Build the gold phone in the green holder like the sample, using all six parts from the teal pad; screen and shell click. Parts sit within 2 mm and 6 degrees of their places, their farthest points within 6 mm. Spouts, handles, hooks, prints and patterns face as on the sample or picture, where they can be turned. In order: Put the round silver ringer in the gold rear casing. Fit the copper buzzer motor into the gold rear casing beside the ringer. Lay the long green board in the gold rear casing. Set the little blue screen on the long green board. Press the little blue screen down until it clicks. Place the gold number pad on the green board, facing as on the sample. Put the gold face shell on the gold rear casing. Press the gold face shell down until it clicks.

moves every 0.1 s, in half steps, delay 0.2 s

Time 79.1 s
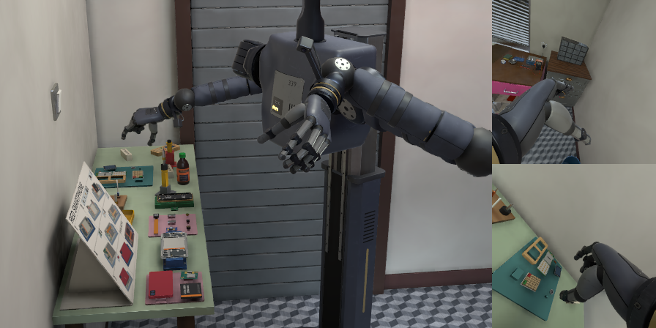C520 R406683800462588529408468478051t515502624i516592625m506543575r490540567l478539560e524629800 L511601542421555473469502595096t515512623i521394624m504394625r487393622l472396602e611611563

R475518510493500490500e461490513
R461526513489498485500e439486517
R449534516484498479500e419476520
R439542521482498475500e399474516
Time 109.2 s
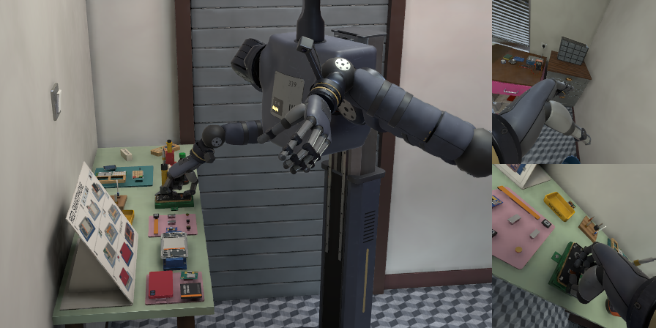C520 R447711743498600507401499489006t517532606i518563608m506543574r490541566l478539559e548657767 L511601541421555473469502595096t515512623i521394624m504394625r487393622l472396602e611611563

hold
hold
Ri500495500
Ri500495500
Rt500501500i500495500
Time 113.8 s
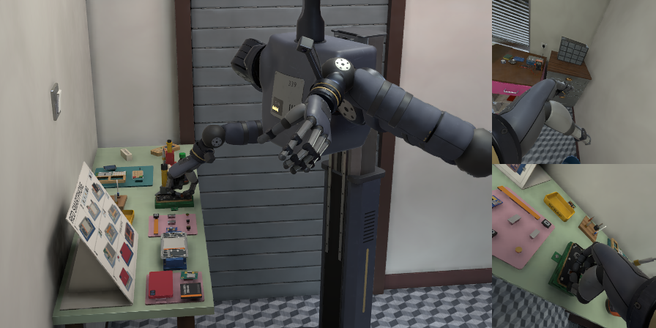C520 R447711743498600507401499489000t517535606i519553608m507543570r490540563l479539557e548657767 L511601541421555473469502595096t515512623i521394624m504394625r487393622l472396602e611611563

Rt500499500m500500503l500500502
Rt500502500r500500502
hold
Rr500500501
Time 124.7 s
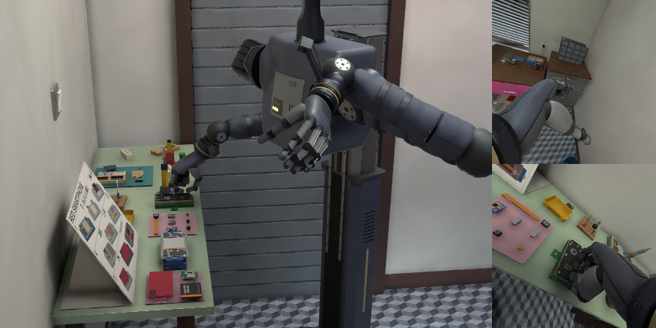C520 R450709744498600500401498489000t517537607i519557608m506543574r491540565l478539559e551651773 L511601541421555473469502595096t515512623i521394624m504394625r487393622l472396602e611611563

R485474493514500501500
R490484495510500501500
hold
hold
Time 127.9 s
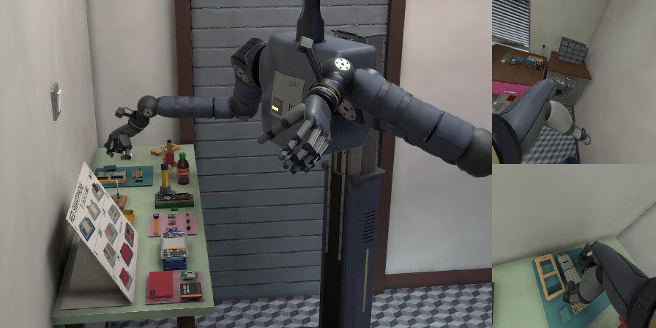C520 R390699793486596478423503564026t516518606i516575608m506543574r491540565l478539559e497651791 L511601541421555473469502595096t515512623i521394624m504394625r487393622l472396602e611611563

R495522508504538500500
R496520506504536502500e480522477
R498518506504536502500e480520477
R498516504506538504500e480522471
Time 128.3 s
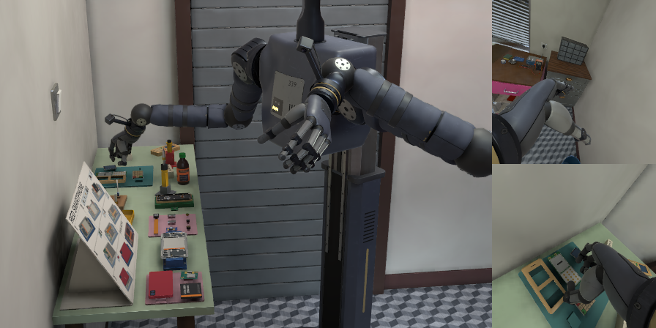C520 R388704796482597484445504584026t516518606i516575608m506543574r491540565l478539559e492657785 L511601541421555473469502595096t515512623i521394624m504394625r487393622l472396602e611611563

R498516502506536504500
R498520502504526504500
R498520502502516502500
R500514500
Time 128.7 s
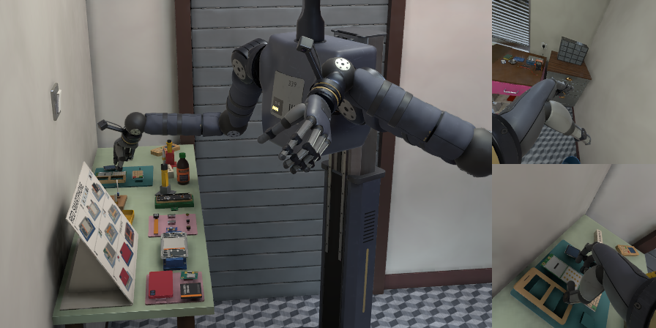C520 R388708797476597494473499596026t516518606i516575608m506543574r491540565l478539559e488662779 L511601541421555473469502595096t515512623i521394624m504394625r487393622l472396602e611611563

hold
hold
hold
R497500508
R495502514
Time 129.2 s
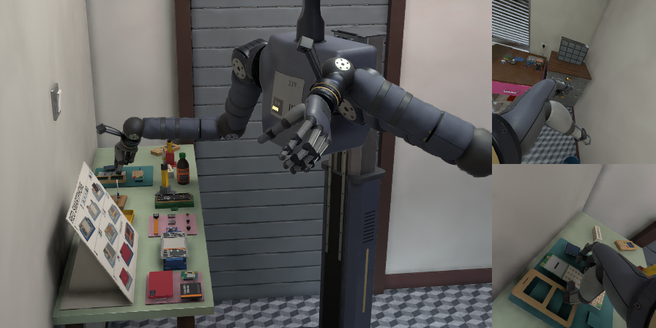C520 R388711798475597496478498597026t516518606i516575608m506543574r491540565l478539559e487664777 L511601541421555473469502595096t515512623i521394624m504394625r487393622l472396602e611611563

R495504516
R495504516
R493506515
R493510515
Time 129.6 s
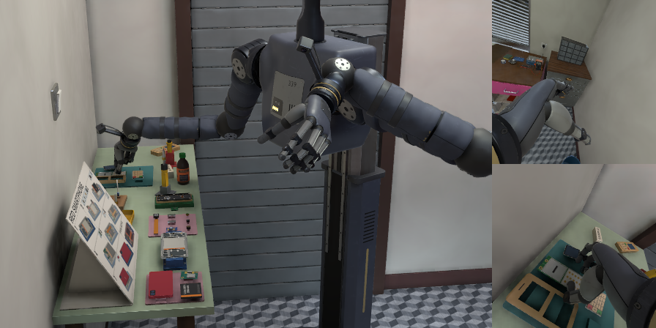C520 R387711800475597496477498597026t516518606i516575608m506543574r491540565l478539559e486663777 L511601541421555473469502595096t515512623i521394624m504394625r487393622l472396602e611611563

R497508508
R498506500
R503504488
R506502477
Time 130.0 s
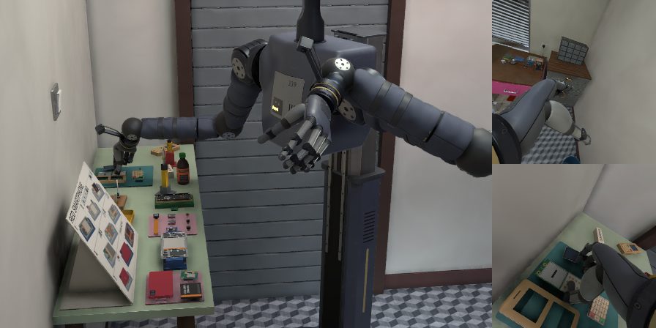C520 R385713803475597496477498597026t516518606i516575608m506543574r491540565l478539559e484663777 L511601541421555473469502595096t515512623i521394624m504394625r487393622l472396602e611611563

R506500471
R506500473
R505500484
hold
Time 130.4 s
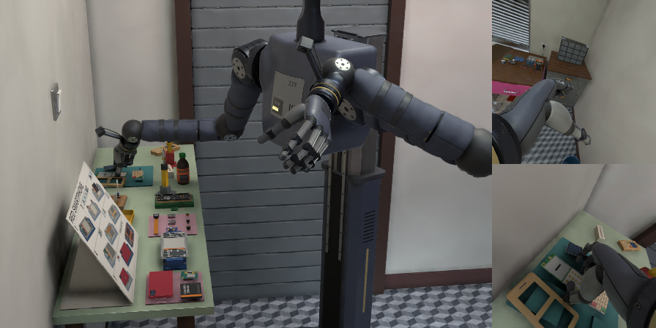C520 R386714798475597496477498597026t516518606i516575608m506543574r491540565l478539559e485664776 L511601541421555473469502595096t515512623i521394624m504394625r487393622l472396602e611611563

R498502504
R497502508
R498504506
R500506502
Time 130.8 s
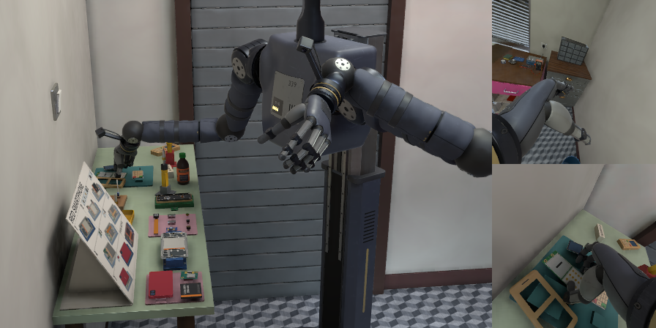C520 R387714797475597496477498597026t516518606i516575608m506543574r491540565l478539559e486665775 L511601541421555473469502595096t515512623i521394624m504394625r487393622l472396602e611611563

hold
hold
hold
R500498500
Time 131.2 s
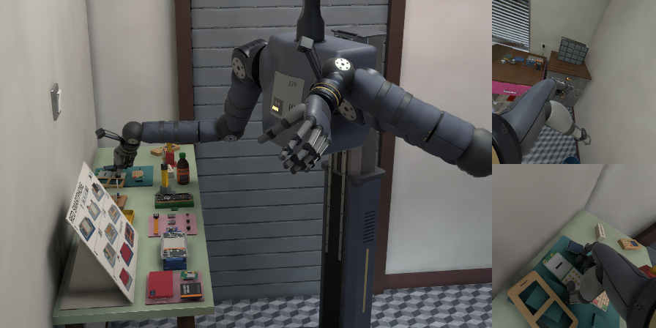C520 R387715798475597496477498597026t516518606i516575608m506543574r491540565l478539559e486665775 L511601541421555473469502595096t515512623i521394624m504394625r487393622l472396602e611611563

R502490502
R506480502e507492512
Re505492512
R502494500
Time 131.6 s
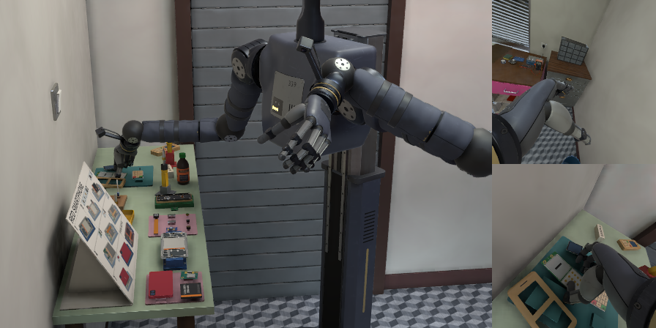C520 R387714798475597496477498597026t516518606i516575608m506543574r491540565l478539559e486665775 L511601541421555473469502595096t515512623i521394624m504394625r487393622l472396602e611611563

R500500500
hold
Rt500504500i500496500
R498500498500502500500t501512500i501488500
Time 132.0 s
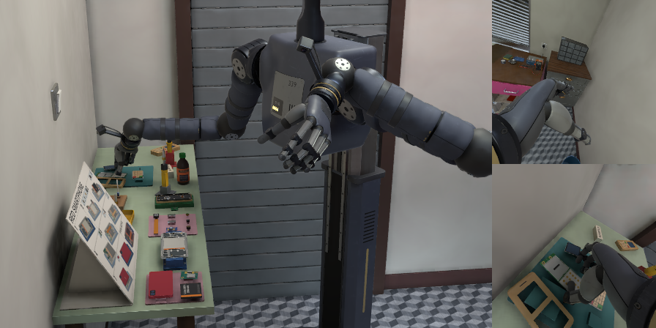C520 R387712798475597496477498597026t516518606i516575608m506543574r491540565l478539559e487664777 L511601541421555473469502595096t515512623i521394624m504394625r487393622l472396602e611611563

R496500496500504500500
R493502492500504502500t500501500i500500499
R491502491500504502500t500498499i500501499m500500498r499500499l501500499
R491502493500504500500t500498500i500498500m500501500r500500501l501500501
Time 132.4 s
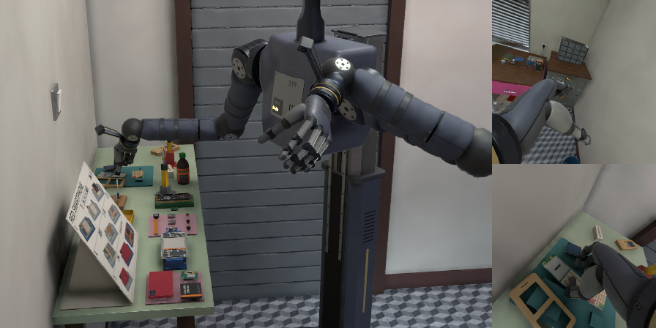C520 R387712798475597497479498598013t517527607i517566608m506543574r491540565l478539559e486664776 L511601541421555473469502595096t515512623i521394624m504394625r487393622l472396602e611611563

R494502494500504500500t500502500r500500501
R496502496t500504500m500500501
R498504496t500502500i500499500
R498506498t500501499i500498499m500500499r500500498l500500499
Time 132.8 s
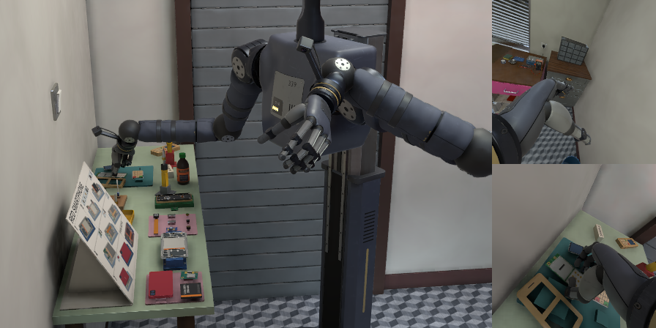C520 R385713796474597498482498598013t517527606i518565608m506544574r490540566l479539560e484665774 L511601541421555473469502595096t515512623i521394624m504394625r487393622l472396602e611611563

R500508500t500501500i500499500m499500500r499500500l500499500
Ri500498500r500500499l500500499
R500502500i500498500m500500498r500500498l500500498
R502500504500492500500t501501500i500501500m500500501r500500501l500500501
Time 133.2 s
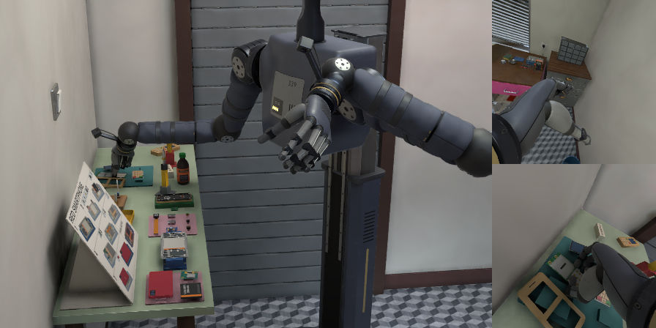C520 R385714796474597497482498598009t517529606i518563608m506544574r490540566l479539559e483665773 L511601541421555473469502595096t515512623i521394624m504394625r487393622l472396602e611611563

R505500508500482500500i500501500r500500501l500500501
R507500512500476500500
R507500512498474500500
R507500512498476500500
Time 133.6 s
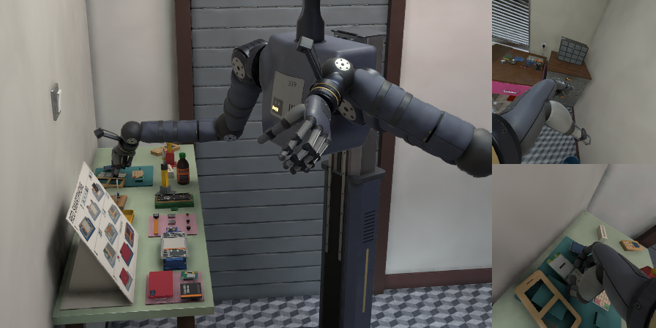C520 R385714796475597496476498597008t518530606i518563608m506543574r490540566l479539560e485664775 L511601541421555473469502595096t515512623i521394624m504394625r487393622l472396602e611611563

R505500510500478500500
hold
hold
R500498500
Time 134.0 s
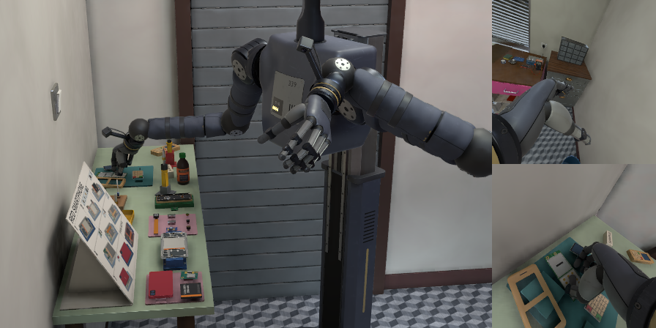C520 R387714799476597491458498591008t518530606i518564608m506543575r490540566l479539560e490662780 L511601541421555473469502595096t515512623i521394624m504394625r487393622l472396602e611611563

hold
hold
R498498496
R495496492500502500500
R493494490500514500500
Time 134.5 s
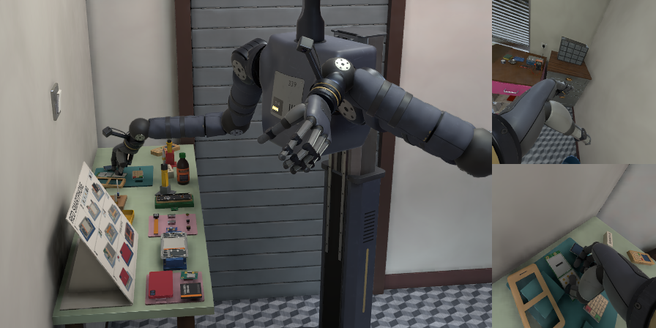C520 R387714799476597491457498590008t518530606i518564608m506543575r490540566l479539560e490661781 L511601541421555473469502595096t515512623i521394624m504394625r487393622l472396602e611611563

R493496488500524500500
R495500488500524500500e479510482
R495502492500520500500
R498504496500512500500
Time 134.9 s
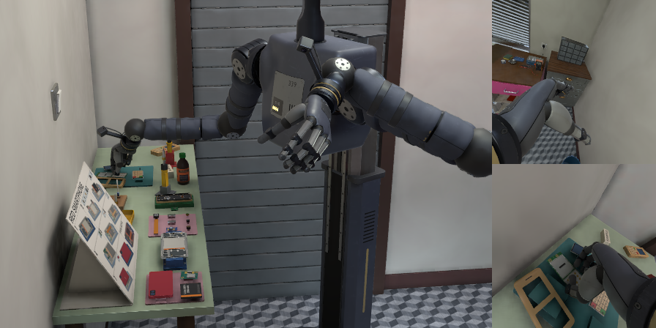C520 R385713797475597493466498594008t518530606i518564608m506543575r490540566l479539560e487663778 L511601541421555473469502595096t515512623i521394624m504394625r487393622l472396602e611611563

R500508498
R500508500500502500500
R500504500500500500500
R502502504500490500500
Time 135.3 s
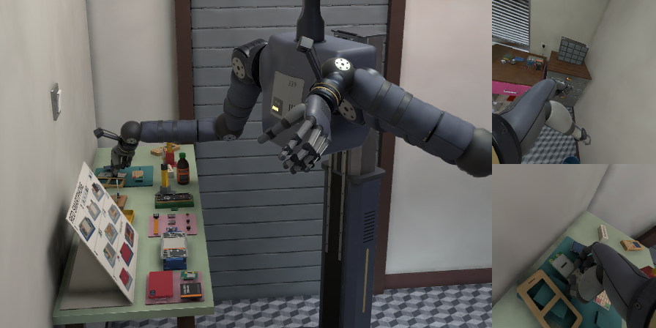C520 R385714796474597495476498597008t518530606i518564607m506543575r490540566l479539560e485664775 L511601541421555473469502595096t515512623i521394624m504394625r487393622l472396602e611611563

R505502508500482500500
R507502512500476500500
R507502512500472500500t499500500
R507502512500474500500
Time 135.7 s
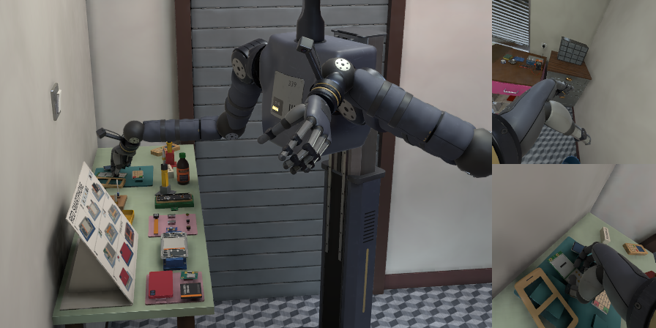C520 R385714797475597493467498594008t518530606i518563607m506543575r490540566l479539560e486664777 L511601541421555473469502595096t515512623i521394624m504394625r487393622l472396602e611611563

R505502510500480500500i499501501
R502502506500488500500t499500501
hold
hold
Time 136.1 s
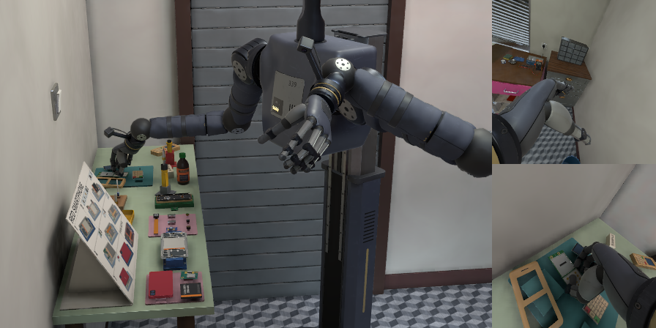C520 R387714799476597489451498587008t518530606i518563607m506543575r490540566l479539560e491660782 L511601541421555473469502595096t515512623i521394624m504394625r487393622l472396602e611611563

hold
R500502506
R501504510
R501504512t499499500
R501502512
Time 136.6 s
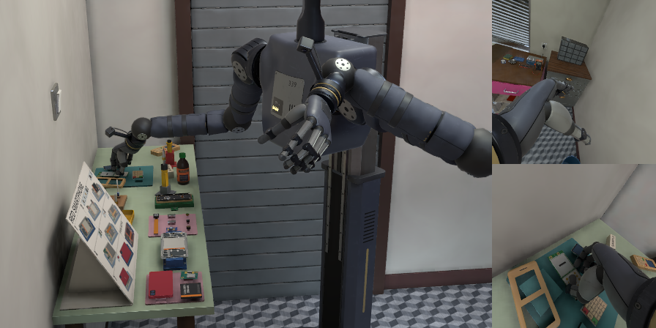C520 R387714799477597489451498587008t518531607i518564608m506543575r490540566l479539560e491660782 L511601541421555473469502595096t515512623i521394624m504394625r487393622l472396602e611611563

hold
hold
Ri500499500
hold
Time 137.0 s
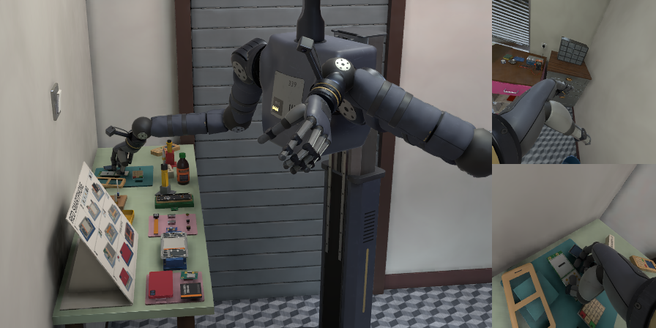C520 R387714801477597489451498587009t517530606i517564608m506543575r490540566l479539560e491659783 L511601541421555473469502595096t515512623i521394624m504394625r487393622l472396602e611611563

Rt500495502i500504500
R500496500t499487501i499512499
R500490500500504500500t497485501
R502488498502514498500t497487500i499508499
R504490494502522494500t499497499e483504491
R503494492501528492500t501501499e477506488
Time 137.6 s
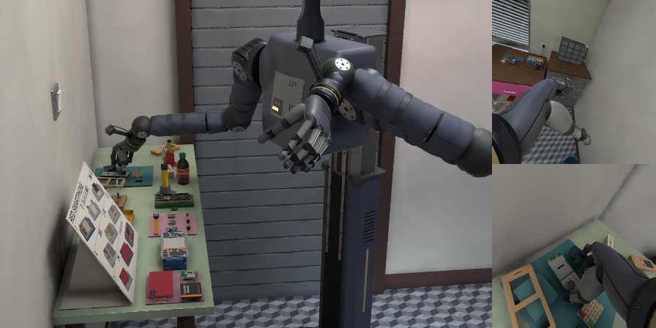C520 R387713801477597489452498588024t516519607i517573608m506543575r490540566l479539560e491659783 L511601542421555473469502595096t515512623i521394624m504394625r487393622l472396602e611611563

R506496494503532492500
R506498494503532492500
R506500494502528494500t501501500
R504502494502522494500
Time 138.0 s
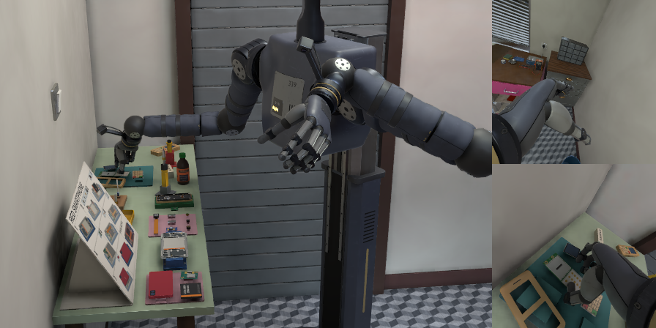C520 R388712800481598496473499596028t516517607i516576607m506543575r490540566l479539560e487661780 L511601541421555473469502595096t515512623i521394624m504394625r487393622l472396602e611611563

R504502496502516496500
R502500498502510498500
hold
hold
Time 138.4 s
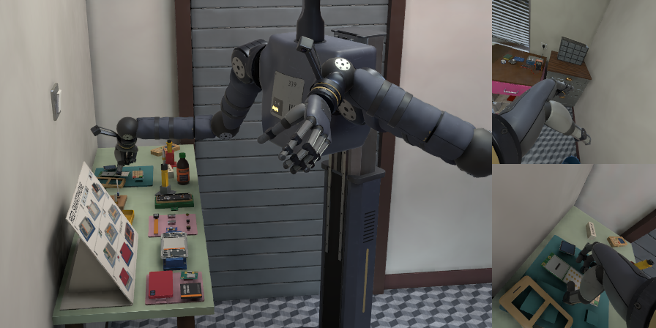C520 R389712799483599500488498599027t516517607i516576607m506543575r490540566l479539560e482663776 L511601541421555473469502595096t515512623i521394624m504394625r487393622l472396602e611611563

hold
R498508496498502500500
R496514494498504500500
R496514496
R498508498
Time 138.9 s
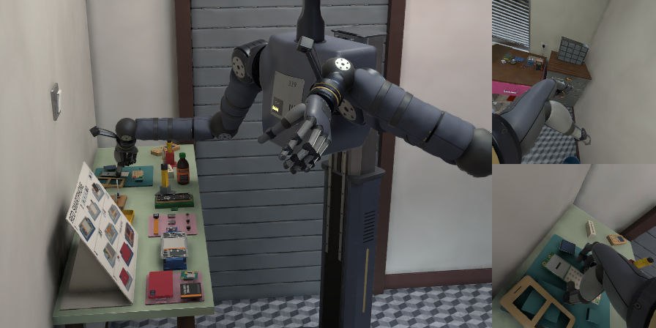C520 R389713798484599500490499600027t516517607i516576607m506543575r490540566l479539560e481663775 L511601541421555473469502595096t515512623i521394624m504394625r487393622l472396602e611611563

R500504500
hold
hold
hold
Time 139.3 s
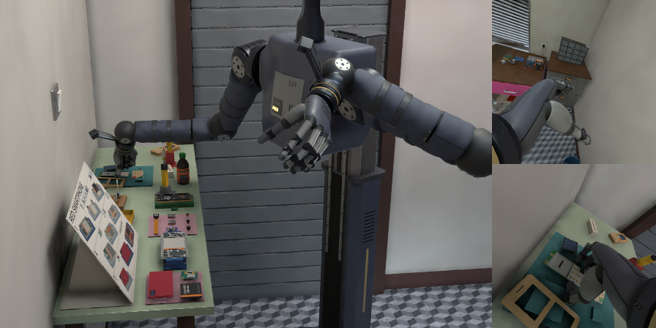C520 R389715798484599500491499600027t516517607i516576607m506543575r490540566l479539560e480664774 L511601541421555473469502595096t515512623i521394624m504394625r487393622l472396602e611611563

Rt500505500i500495501
hold
Ri500495500
Ri501495500
Rt500499499i501498499m500500499
Rt500500499i501497499m500500497r500500497l500500498
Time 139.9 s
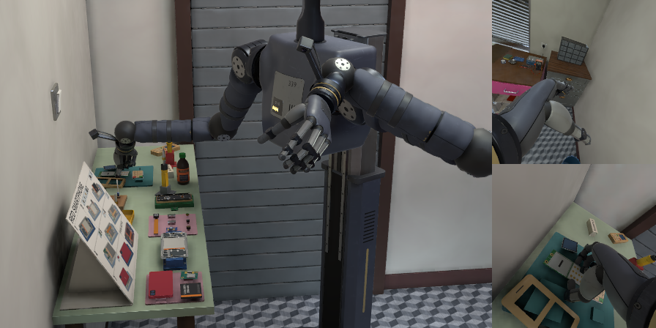C520 R389715798484599500491499600021t516521607i517572608m506543575r490540566l479539560e480664774 L511601541421555473469502595096t515512623i521394624m504394625r487393622l472396602e611611563

Rt500501499
Rt500504499i500497499m501500497r500500497l501500497
R500498500m501500497r500500497
Rm500500497r500500497l501501498
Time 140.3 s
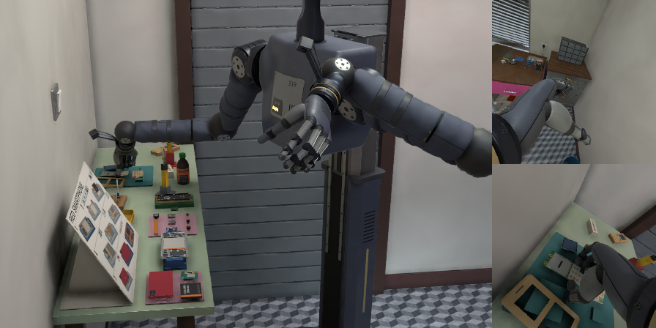C520 R389715798484599500491499600021t517520606i517570608m506544572r490540564l478539558e480664774 L511601541421555473469502595096t515512623i521394624m504394625r487393622l472396602e611611563

R500498500m500500497l500500498
R500496500m500500497r500501498l500500498
hold
hold
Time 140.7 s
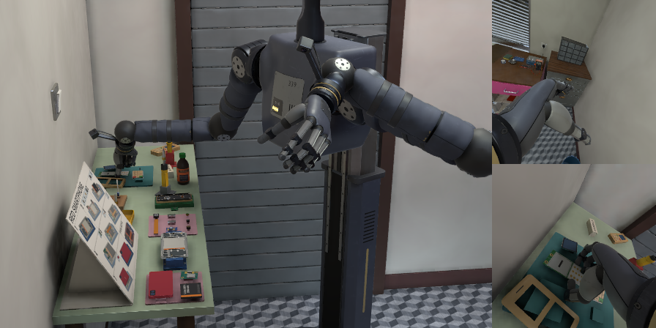C520 R389714798484599500491499600021t517522606i517571608m506544569r490540561l479540556e480664774 L511601541421555473469502595096t515512623i521394624m504394625r487393622l472396602e611611563

Rl500501499
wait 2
R500482500
R500464498502500502500
R501444490507500512500e517494515
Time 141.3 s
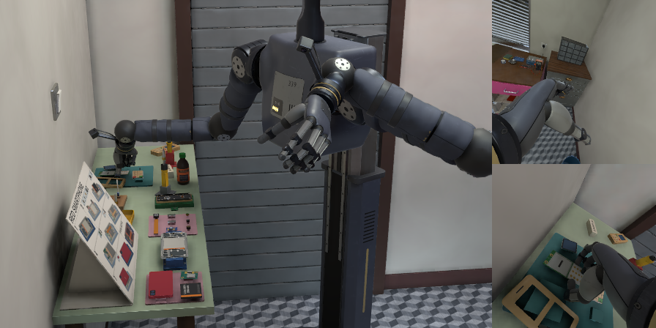C520 R389714798484599500491499600021t517522606i517571608m507544567r490541559l479540554e480664774 L511601541421555473469502595096t515512623i521394624m504394625r487393622l472396602e611611563

R506432479511500519500
R509420459514498525500
R512418441514498529500
R516426425514500529500e527514492
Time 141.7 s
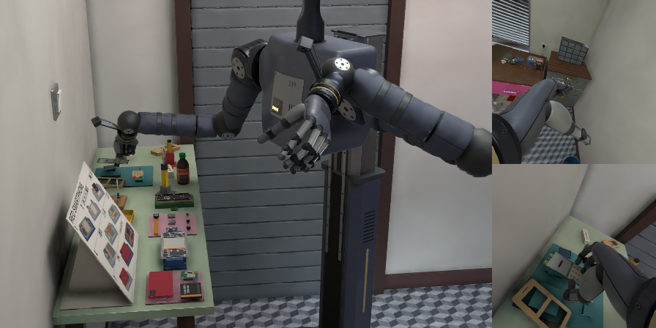C520 R389700795474596506491491599021t517522606i517571608m507544567r490541559l479540554e483663777 L511601542421555473469502595096t515512623i521394624m504394625r487393622l472396602e611611563

R524436414512500529500e525516488
R531448407508498527500e527518482
R539458407504496524500e524520478
R549466408501496518500e526520476
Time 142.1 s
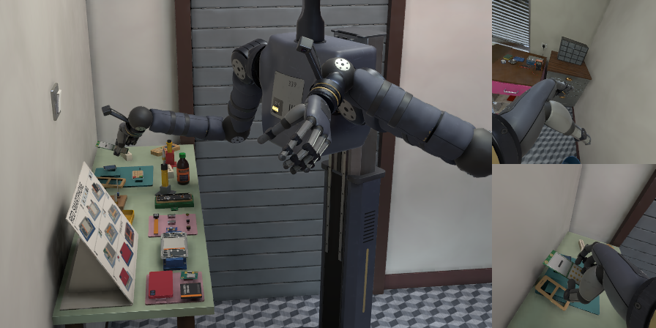C520 R393684778453587515494480598021t517522606i517571608m507544567r490541559l479540554e490666775 L511601541421555473469502595096t515512623i521394624m504394625r487393622l472396602e611611563

R559472411499498512500e526520476
R572480418496498506500e537528463
R581488428494498500500e556538442
R590496439494498494500e560530447
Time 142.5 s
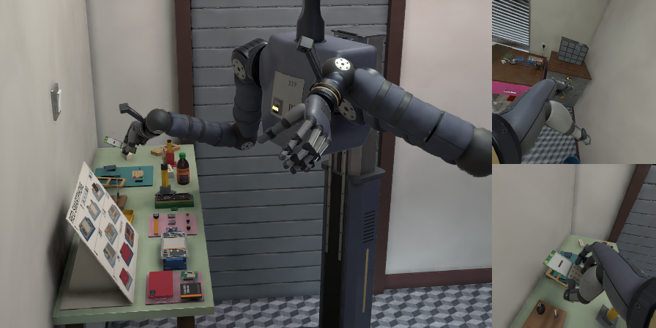C520 R404676759442580514494478597021t517522606i517571608m507544567r490541559l479540554e496670770 L511601541421555473469502595096t515512623i521394624m504394625r487393622l472396602e611611563

R594506447493498488500e558514470
R593524459493498481500e559504486
R590542469494498476500e564496491
R583562478494498472500e566492495
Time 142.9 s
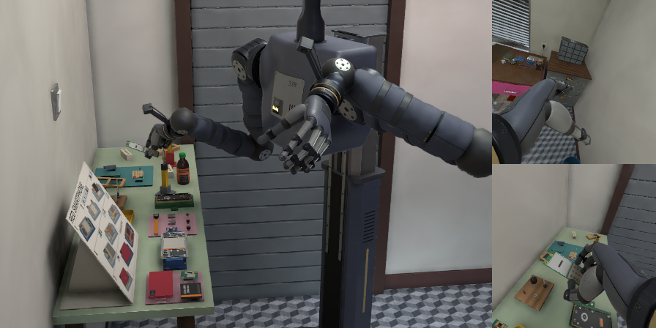C520 R424676746446584509492484598021t517522606i517571608m507544567r490541559l479540554e508676761 L511601541421555473469502595096t515512623i521394624m504394625r487393622l472396602e611611563

R569576485494498470500e562490495
R548584492492498469500e544494493
R528582498492500469500e523498490
R514574499494500472500e505504490
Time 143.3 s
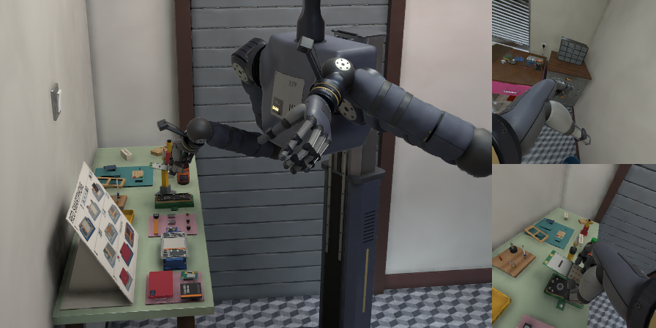C520 R442691741464593505488490599021t517522606i517571608m507544567r490541559l479540554e522674759 L511601541421555473469502595096t515512623i521394624m504394625r487393622l472396602e611611563

R506562500494498476500e495506490
R502544500495498486500e498504494
R500528500498500494500e502500498
R500516500
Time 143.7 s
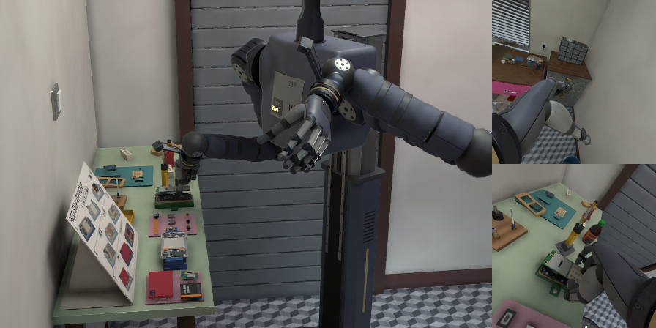C520 R445706741483599500486498599021t517522606i517571608m507544567r490541559l479540554e525675757 L511601541421555473469502595096t515512623i521394624m504394625r487393622l472396602e611611563

hold
hold
hold
hold
R502504500502492502500
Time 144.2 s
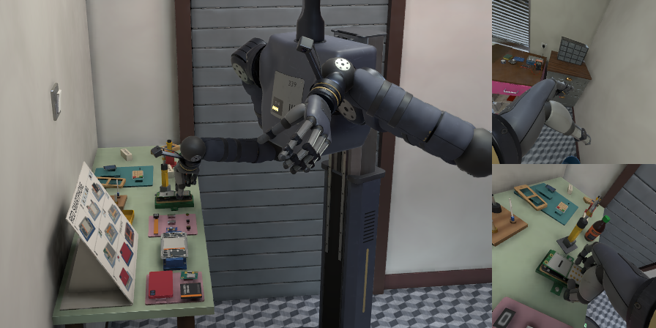C520 R445709741484599499486498599021t517522606i517571608m507544567r490541559l479540554e525675757 L511601541421555473469502595096t515512623i521394624m504394625r487393622l472396602e611611563

R504508500504484504500
R502508502504488504500
R500508502
hold
hold
